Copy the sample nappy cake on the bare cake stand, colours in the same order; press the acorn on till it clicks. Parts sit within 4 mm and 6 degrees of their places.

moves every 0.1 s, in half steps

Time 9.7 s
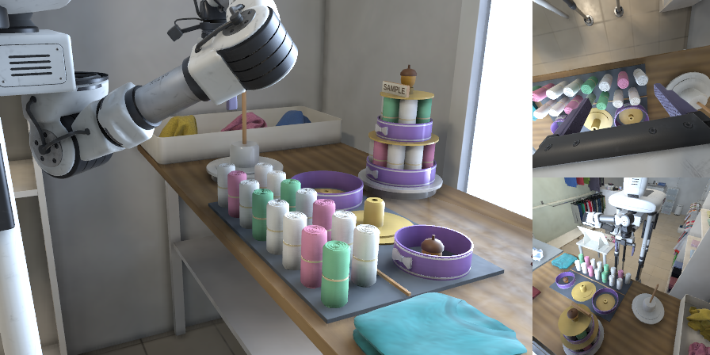C518 R479545513501600500452500588110e500512428

hold
R500496500
R500482500e500482500
R500464500e500464500
R500450500e500452500
R500444500e498450501
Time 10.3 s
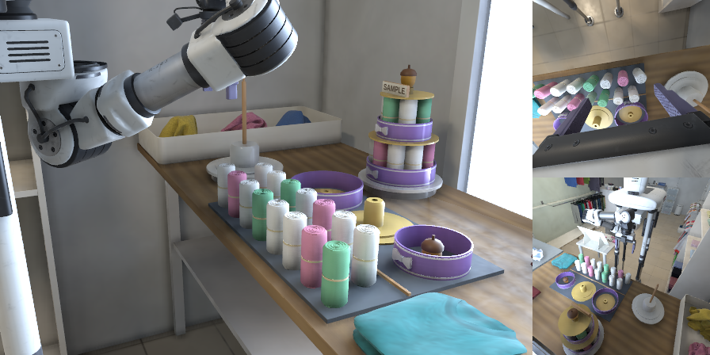C518 R479539513501600500452500588110e500506428

R500446500e498452501
R500454500e500456500
R500458500e500458500
R500460500e500458500
R500466500e502460499
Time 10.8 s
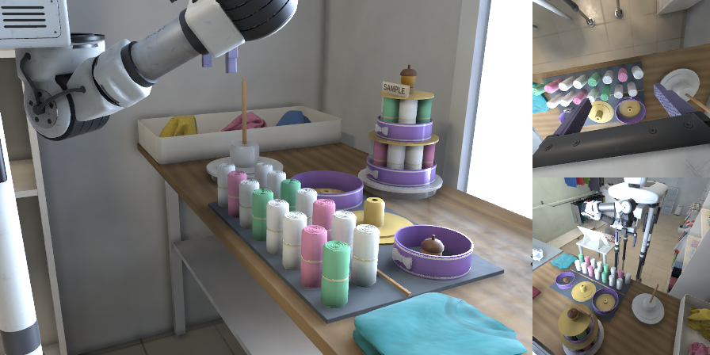C518 R479526513501600500452500588110e500494428

R500480500e503470498
hold
hold
hold
hold
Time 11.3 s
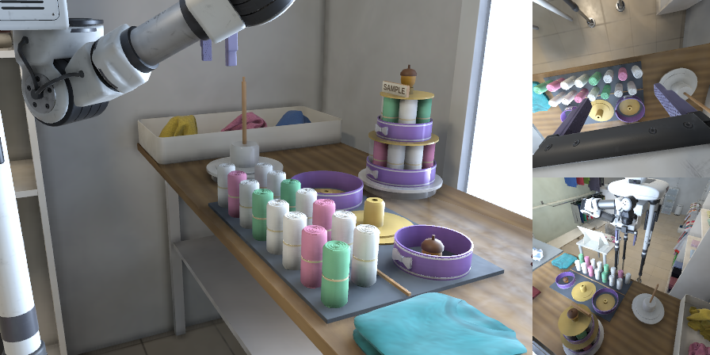C518 R479524513500600500452500588110e500490428

hold
B496503505
B485509517
B470517533
B458523546
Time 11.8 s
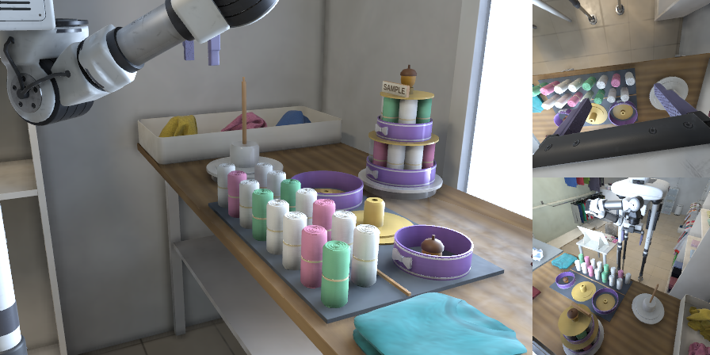C518 R465524519500600501446500584110e494491434

B452527552
B453526551
B461522543
B474514529
hold
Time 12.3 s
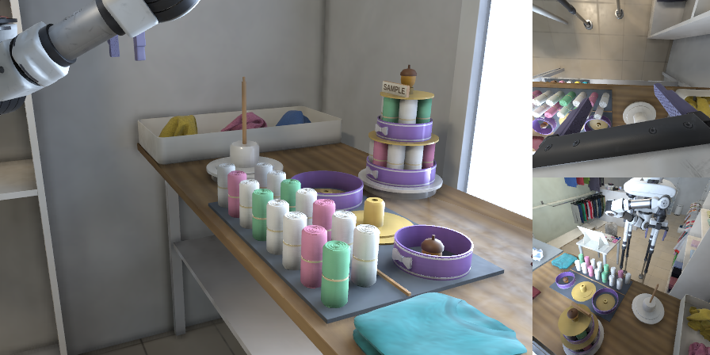C518 R427523531501600500435500576110e467490452

hold
hold
hold
hold
hold
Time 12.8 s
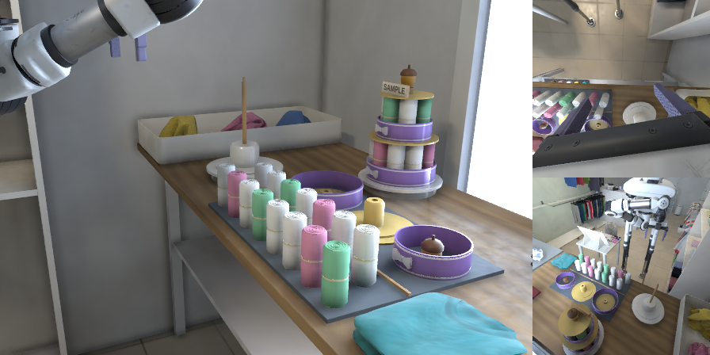C518 R428524531501600501435500576110e467490452

hold
R503500498498506501460
R507500495498514501460
R513502491498524504460
R516504488498532504460
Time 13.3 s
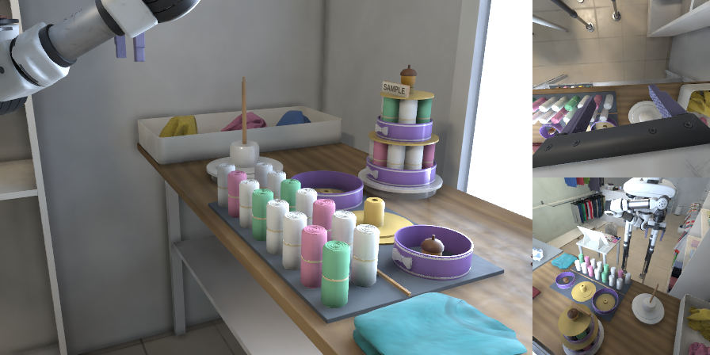C518 R430524530499600500442500581093e466490451

R519504489496538505460
R519504489496538505460
R521504488497538507460
R521504488499538506460
R521504488499540506463e487490468
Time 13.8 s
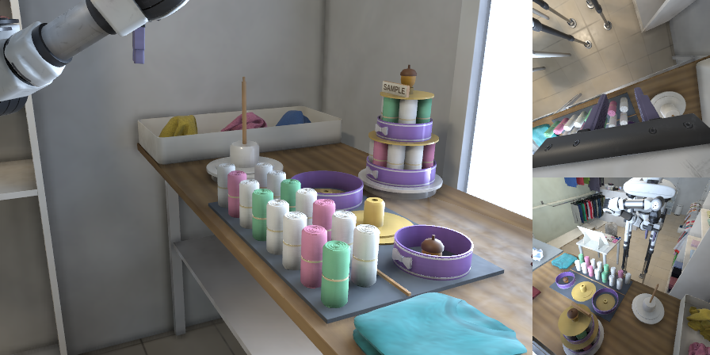C518 R435525527493600499475500597039e464489444

R519504489499538506500e488492469
R519502489499538506500e498510477
R519504489499538506500e507526483
R519504489500538507500e505522479
R519504489500538507500
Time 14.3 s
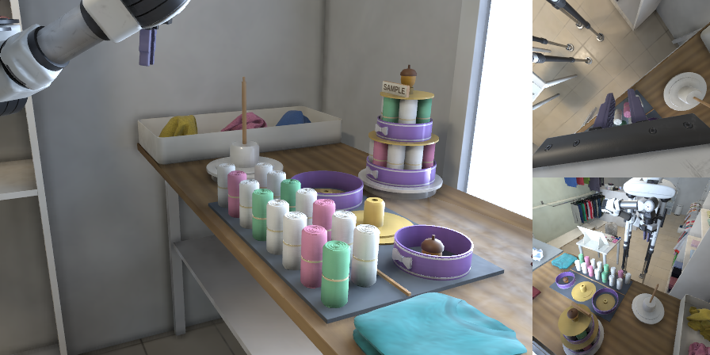C518 R440526524487599502509499600024e464491437

R521502488500540507500
R522504489500540507500
R521504492502538506500
R520504490501538504500e495512472
R520504490503538505500e501528474
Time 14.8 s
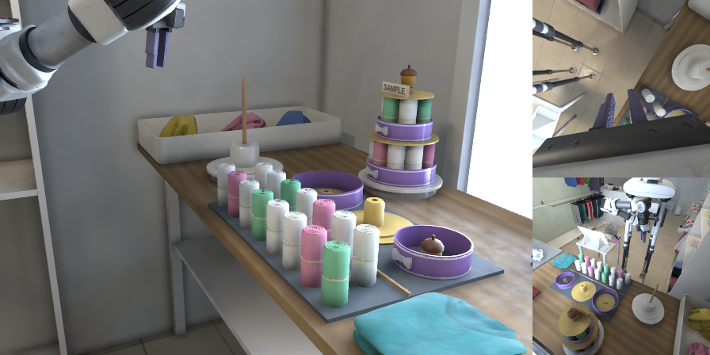C518 R445527522484598507540500592024e461492430

R520504490503538505500e499524474
R520504490503538505500
R520502490503540505500
R522502489503538505500
R523504491503538505500
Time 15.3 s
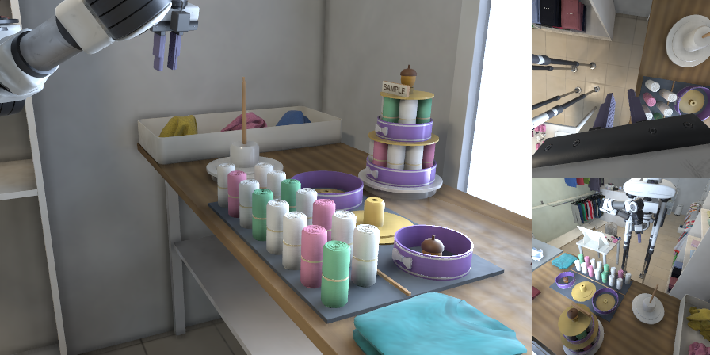C518 R451528519483597517571500571024e459495422

R523504491505538504500
R523504491505540504500
R523502491505538504500e486510470
R523504491505538504500e495524476
R523504491507538503500e491522474
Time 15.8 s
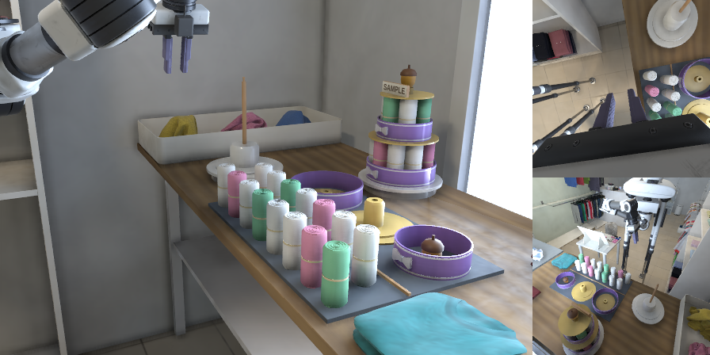C518 R457529517487596527590500543024e455497415

R523504491506540501500e483508473
R523502491506538501500e477496472
R525502490506538501500
R526504489506538501500
R525504490506538501500
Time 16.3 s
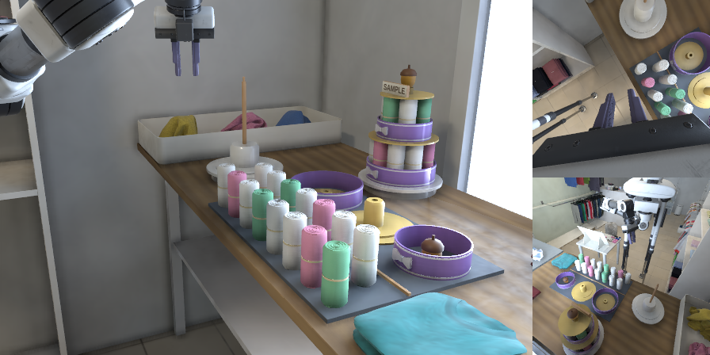C518 R463530514497594534600500510024e450497408

R525504490507538500500
R525504490507540500500
R525504490507540500500e482502481
R525502490506538498500e491514484
R526502489506538498500e490510485
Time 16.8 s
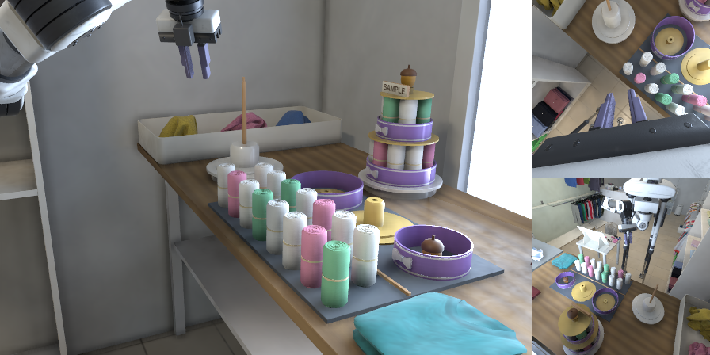C518 R470531511510592539597500476024e445497402

R526502489506538498500
R525504487506538498500
R525504487505538497500e485494489
R527504486505540497500e495506493
R528504487505540497500e497504495
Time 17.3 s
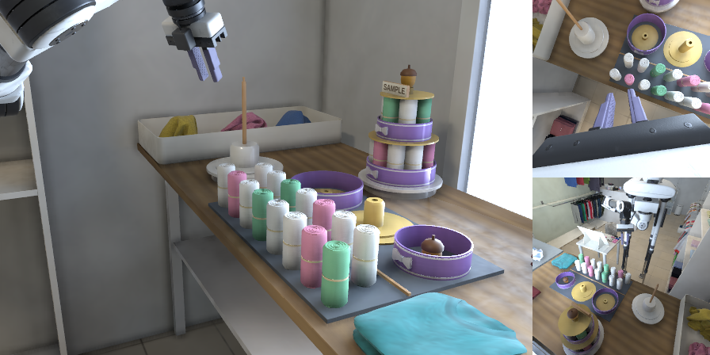C518 R477531508525589538583500444024e441496399

R527502486505538497500e498502497
R525502487504538495500e502504499
R525502487504538495500
R527504486504538495500e502500503
R526502484504538495500e508506504
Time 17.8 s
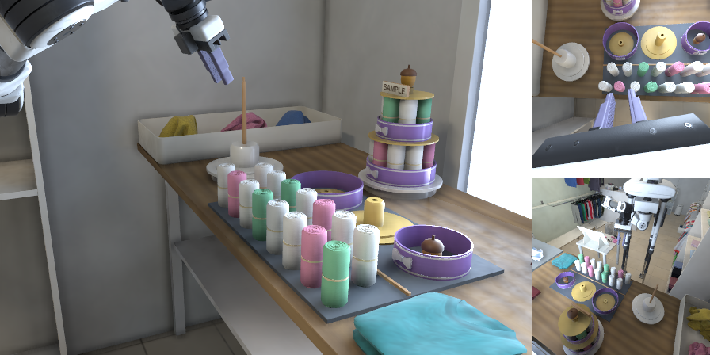C518 R483532505540586530560500420024e441496399

R524504485504536495500e509504506
R519502489501530494500e507496507
R511502492500520497500e507500507
R505502497500510497500e505504504
R503500498
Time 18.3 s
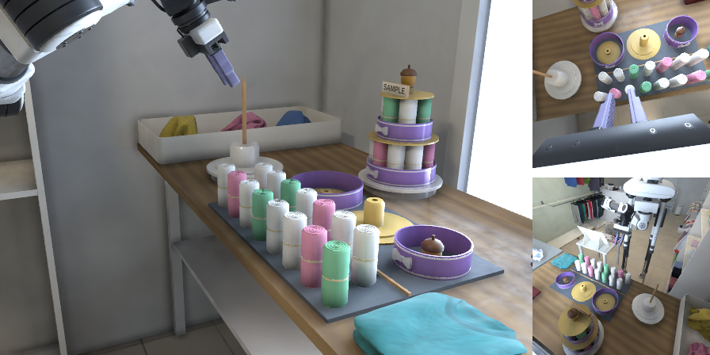C518 R487533502548585523543500410024e443497400

hold
hold
R513500505
R533502511
R557522521
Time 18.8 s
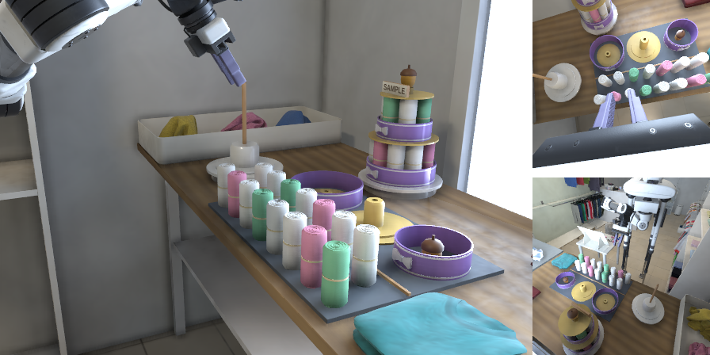C518 R490532503548585523543500410024e444497402

R576548527
R585566533
R586572532500500497500
R584576531
R583576530
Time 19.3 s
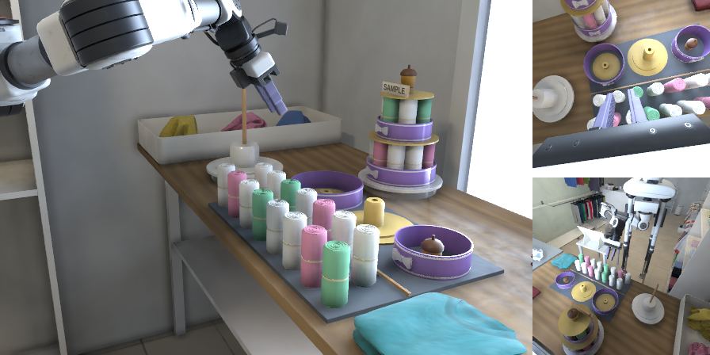C518 R512550511549584523543499410024e455504411

R584578531
R584578531
R584578531500500497500
R583578530
R583580530
